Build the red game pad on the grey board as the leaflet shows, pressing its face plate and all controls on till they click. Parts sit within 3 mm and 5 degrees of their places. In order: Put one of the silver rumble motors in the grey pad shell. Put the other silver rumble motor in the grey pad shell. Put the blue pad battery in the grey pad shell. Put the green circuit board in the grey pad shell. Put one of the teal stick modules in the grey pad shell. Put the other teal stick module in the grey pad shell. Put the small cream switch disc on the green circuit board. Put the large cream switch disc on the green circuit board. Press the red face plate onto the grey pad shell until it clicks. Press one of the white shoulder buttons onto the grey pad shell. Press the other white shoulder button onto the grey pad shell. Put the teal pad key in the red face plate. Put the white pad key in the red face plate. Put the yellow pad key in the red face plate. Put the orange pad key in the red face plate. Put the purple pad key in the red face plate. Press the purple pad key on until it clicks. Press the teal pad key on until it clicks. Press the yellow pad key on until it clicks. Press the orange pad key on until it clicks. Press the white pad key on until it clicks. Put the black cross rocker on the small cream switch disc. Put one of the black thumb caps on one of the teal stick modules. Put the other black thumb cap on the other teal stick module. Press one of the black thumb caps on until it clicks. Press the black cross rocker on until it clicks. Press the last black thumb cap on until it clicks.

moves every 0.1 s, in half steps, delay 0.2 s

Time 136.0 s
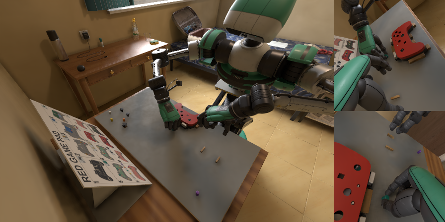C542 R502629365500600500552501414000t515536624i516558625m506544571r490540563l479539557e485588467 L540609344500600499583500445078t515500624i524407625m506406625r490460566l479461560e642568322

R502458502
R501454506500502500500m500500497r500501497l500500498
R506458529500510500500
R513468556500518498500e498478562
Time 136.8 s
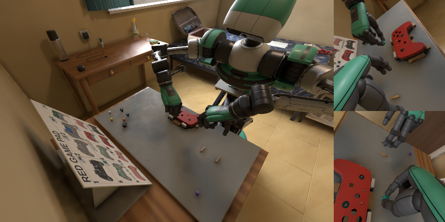C542 R504615376499600500542500409000t515537625i516558625m506544565r490541557l479540552e485582479 L540609344500600499583500445078t515500624i524407625m506406625r490460566l479461560e642568322

R511514542502512500500r499501499l500501499
R506516529502510500500
R504514517
R503512506500502498500
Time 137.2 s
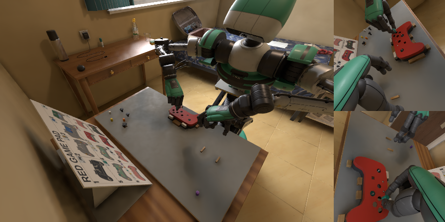C542 R507617390499600500531500405000t515537625i516558625m506545563r490542556l478541551e488580495 L540609345500600499583500445078t515500624i524407625m506406625r490460566l479461560e642568322

R500508502
hold
hold
hold
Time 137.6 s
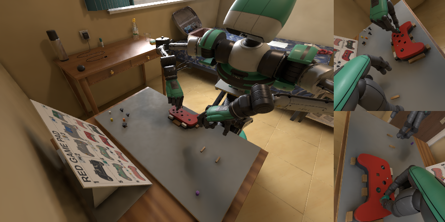C542 R508620392500600500528500404000t515537625i516558625m506545563r489543555l478542551e489580497 L540609344500600499583500445078t515500624i524407625m506406625r490460566l479461560e642568322

R500502500
R500504502
R500506502
R500506502
hold
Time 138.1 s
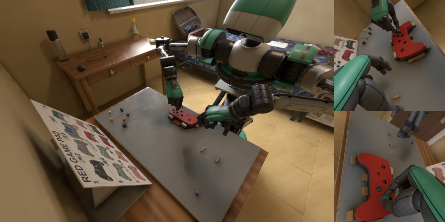C542 R508620392500600500528500404000t515537625i516558625m506545563r489543555l478542551e489580498 L540609344500600499583500445078t515500624i524407625m506406625r490460566l479461560e642568322

hold
R502500500
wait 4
R498500500
R498502500
R500504500
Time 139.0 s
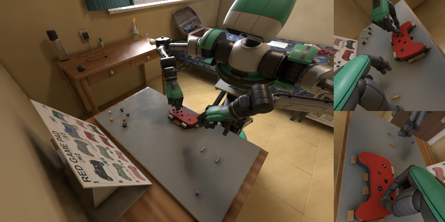C542 R508621392500600500528500404000t515537625i516558625m506545563r489543555l478542551e489580498 L540609344500600499583500445078t515500624i524407625m506406625r490460566l479461560e642568322

R502504500
R502504500
hold
hold
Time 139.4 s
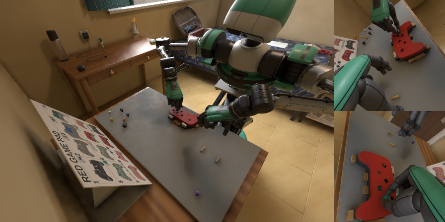C542 R508622392500600500528500404000t515537625i516558625m506545563r489543555l478542551e489580498 L540609345500600499583500445078t515500624i524407625m506406625r490460566l479461560e642568322

R500496500
R500490500
hold
hold
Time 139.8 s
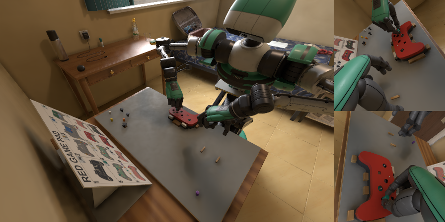C542 R508621392500600500528500404000t515537625i516558625m506545563r489543555l478542551e489580498 L540609345500600499583500445078t515500624i524407625m506406625r490460566l479461560e642568322

hold
R500502500
hold
hold
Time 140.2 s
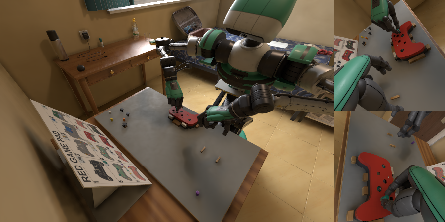C542 R508621392500600500528500404000t515537625i516558625m506545563r489543555l478542551e489580498 L540609345500600499583500445078t515500624i524407625m506406625r490460566l479461560e642568322

hold
R500500502
hold
R500502500
R500504500
R502504500
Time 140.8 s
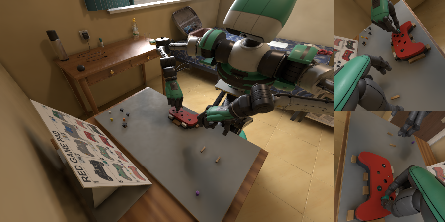C542 R507621392500600500528500404000t515537625i516558625m506545563r489543555l478542551e489580498 L540609344500600499583500445078t515500624i524407625m506406625r490460566l479461560e642568322

R502504500
hold
R500502500
hold
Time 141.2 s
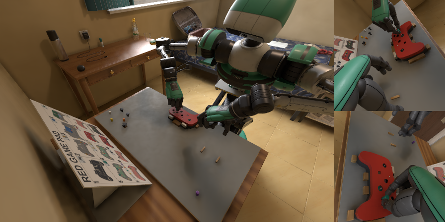C542 R508622392500600500528500404000t515537625i516558625m506545563r489543555l478542551e489581498 L540609345500600499583500445078t515500624i524407625m506406625r490460566l479461560e642568322

hold
hold
R500500500
R500502500
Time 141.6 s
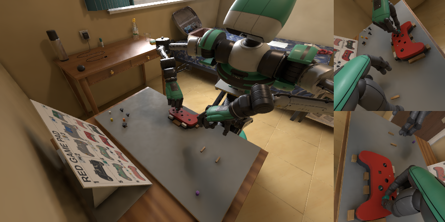C542 R508622392500600500528500404000t515537625i516558625m506545563r489543555l478542551e489581498 L540609345500600499583500445078t515500624i524407625m506406625r490460566l479461560e642568322

hold
hold
hold
Rt500505499i501495499
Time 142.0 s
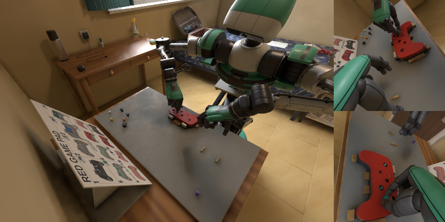C542 R508623392500600500528500404000t515537625i516558625m506545563r489543555l478542551e489581498 L540609345500600499583500445078t515500624i524407625m506406625r490460566l479461560e642568322

Rt500501500i500499500
Rt500499500i500501500
Rt500498500i500502500
Ri500502499
Rt500497500i499503500
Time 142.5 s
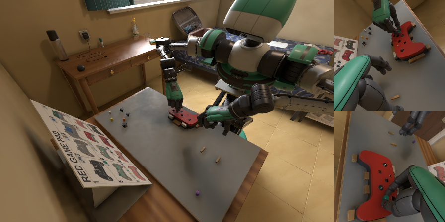C542 R508623392500600500528500404002t515535625i516559626m506545563r489543555l478542551e489581498 L540609344500600499583500445078t515500624i524407625m506406625r490460566l479461560e642568322

Rt500497500i499503500
Rt500496499m500499505r500499504l501498504
Ri500501500m500499504l500499503
Rm500499508r500498507l501498506
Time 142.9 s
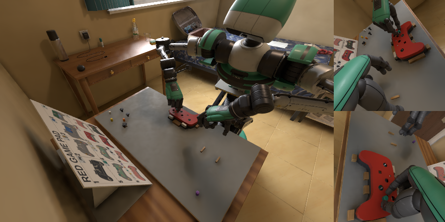C542 R507623392500600500528500404006t515533625i515562625m506545563r489543555l478542551e489581498 L540609344500600499583500445078t515500624i524407625m506406625r490460566l479461560e642568322

R500494500m500500505r500499503l500499503
R500486500l500500502
R494478501500504500500m500500502r500500502l500500502
R482474502500508500500m500500502r500501503
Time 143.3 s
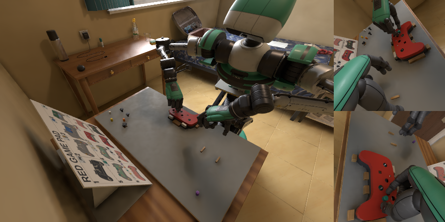C542 R507622392500600500528500404008t515530624i515563625m506544570r490541562l478539556e489581498 L540609344500600499583500445078t515500624i524407625m506406625r490460566l479461560e642568322

R457476503500512500500m500500502r500500502
R429482503500516500500m500500502r500500502l501500502
R408486506500516500500m500500502
R396490507500516502500
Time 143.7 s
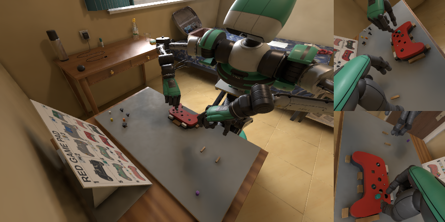C542 R503617392500600500523500403008t515530624i515563625m507544572r490541564l478539558e489579498 L540609344500600499583500445078t515500624i524407625m506406625r490460566l479461560e642568322

R394492506500516502500r500499501e499492496
R395494504500514500500
R393496504500514500500
R392500506500516502500
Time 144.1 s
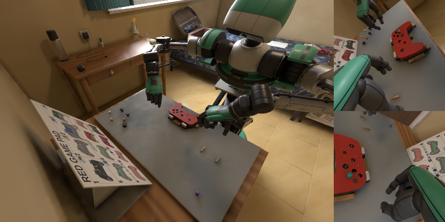C542 R484615393500600500512500401008t515530624i515563625m507544574r490541565l479539559e490579499 L540609345500600499583500445078t515500624i524407625m506406625r490460566l479461560e642568322

R392500506500516502500
R395500504500514502500
R395502504500514502500
R395504504500516502500
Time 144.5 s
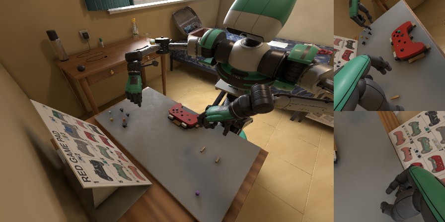C542 R458615394501600500499500400008t515530624i515563625m507544574r490540566l479539560e488579494 L540609344500600499583500445078t515500624i524407625m506406625r490460566l479461560e642568322

R395506504500516502500e488496450
R397508505500516502500
R409510504500516502500
R427514503502514502500
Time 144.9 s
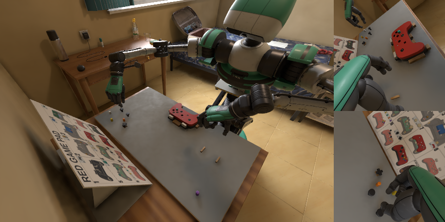C542 R434616395501600500488500401008t515530624i515563625m507544574r490540566l479539560e485580484 L540609345500600499583500445078t515500624i524407625m506406625r490460566l479461560e642568322

R451516502501512504500
R476520501499508504500
R492516501500506502500
R498508500
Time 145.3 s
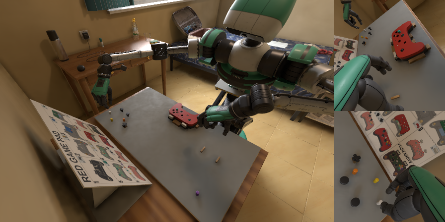C542 R418619395501600500478500402008t515530624i515563625m507544574r490540566l479539560e484580473 L540609344500600499583500445078t515500624i524407625m506406625r490460566l479461560e642568322

R500502500
hold
R500498500
R500504500t500498501i500502500
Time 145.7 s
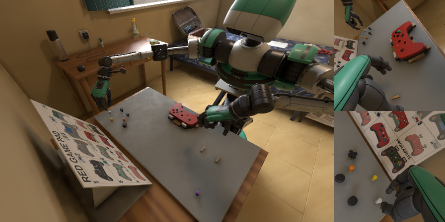C542 R417621395500600500476500403008t515530624i515563625m507544574r490540566l479539560e484581472 L540609345500600499583500445078t515500624i524407625m506406625r490460566l479461560e642568322

R500512500
R500520500t500499500
R500524500
R500524500
R500520502
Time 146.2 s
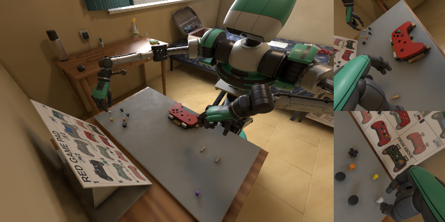C542 R417624395500600500476500403011t515528625i515565625m507544574r490540566l479539560e484582472 L540609344500600499583500445078t515500624i524407625m506406625r490460566l479461560e642568322

R500514500
R500510500
R502506500
hold
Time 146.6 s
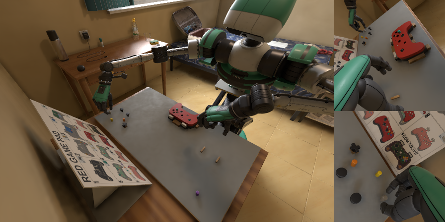C542 R417628396500600500476500403011t515529624i515565625m507544574r490540566l479539560e485583472 L540609345500600499583500445078t515500624i524407625m506406625r490460566l479461560e642568322

R500500502
hold
hold
Rt500505500i500495500
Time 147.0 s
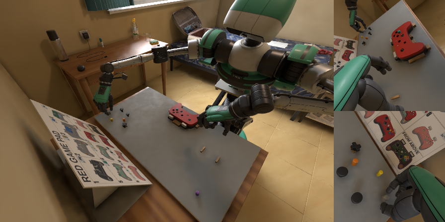C542 R417629396500600500476500403011t515529624i515565625m507544574r490540566l479539560e485584473 L540609344500600499583500445078t515500624i524407625m506406625r490460566l479461560e642568322

hold
Ri500495500
Rt500504500i500495500
Rt500503500i500495500
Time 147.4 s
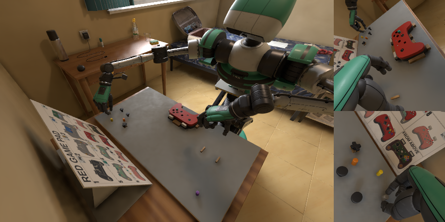C542 R417629396500600500476500403006t515532624i515562626m507544574r490540566l479539560e485584472 L540609344500600499583500445078t515500624i524407625m506406625r490460566l479461560e642568322

Rt500504500i501494500
Rt500501500i500497499
Rt501506498i501493497m500500498r500500499l500500499
Rt501510497i502490496m500500497r500500497l501500497
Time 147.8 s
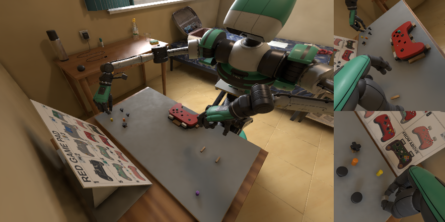C542 R417629396500600500476500403001t515534625i516558626m507544574r490540566l479539560e485584472 L540609344500600499583500445078t515500624i524407625m506406625r490460566l479461560e642568322

Rm500500497
R500494500t501511497m500500497r500500497
R500486500i501490497m500500497r500500497l501500498
R502476500m500500497l500500498
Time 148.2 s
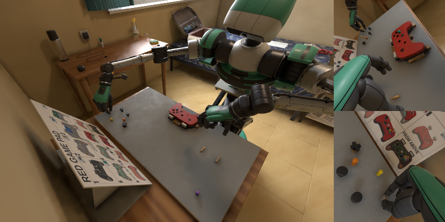C542 R417629396500600500476500403000t515535624i516557625m507544571r490540563l479539557e485584472 L540609344500600499583500445078t515500624i524407625m506406625r490460566l479461560e642568322

R502464500t502509497m500500497r500500497l500500498
R504456499500498500500m500500497r500501497l500500498
R508450499
R531456496500496500500m500500497r500501497l500501498e499482524
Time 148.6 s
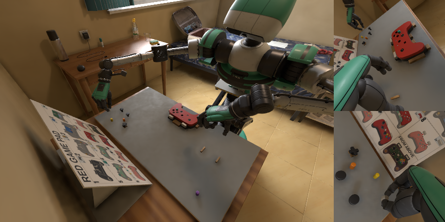C542 R417623396500600500476500403000t515535624i516557626m507544568r490540560l479539555e484582473 L540609344500600499583500445078t515500624i524407625m506406625r490460566l479461560e642568322

R564468490500492500500
R593480486500492500500
R605486483500492500500t501510497m500501498r500501499l500501499
R611492482500492498500
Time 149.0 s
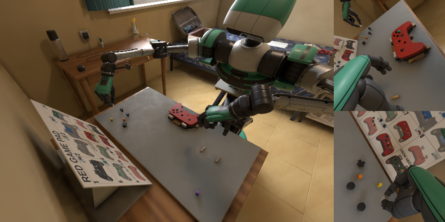C542 R427615394500600500480500402000t515535624i516557626m507544565r490541557l478540552e484579478 L540609344500600499583500445078t515500624i524407625m506406625r490460566l479461560e642568322

R611494482500492498500
R611496482500492498500r500501499l500501499
R613498482500492498500e507492525
R611498482500492498500
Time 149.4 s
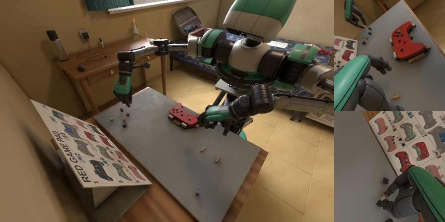C542 R447613391499600500485500401001t515535624i516557626m507545563r490542557l478541552e486579489 L540609344500600499583500445078t515500624i524407625m506406625r490460566l479461560e642568322

R611500482498492498500
R611502484500492498500
R611502484500494498500
R611504482500494498500
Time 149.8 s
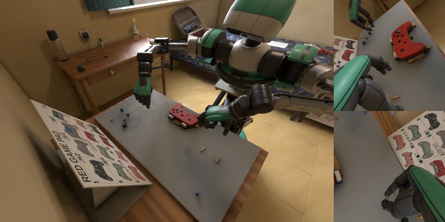C542 R475613387499600500491500400001t515535624i516557626m507545563r490542556l478542551e488578494 L540609344500600499583500445078t515500624i524407625m506406625r490460566l479461560e642568322

R611506482500492498500
R603508483500492498500e493500477
R589510485500492500500
R568512491500492500500
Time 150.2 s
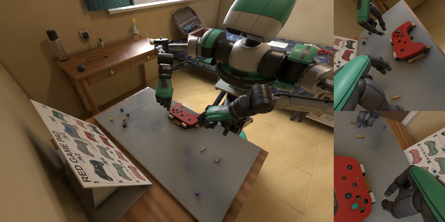C542 R499615384499600500496500400001t515535624i516557626m507545563r490542556l478542551e487579491 L540609344500600499583500445078t515500624i524407625m506406625r490460566l479461560e642568322

R549514494500494498500
R529514496500496498500
R512514498
R504510501500498500500
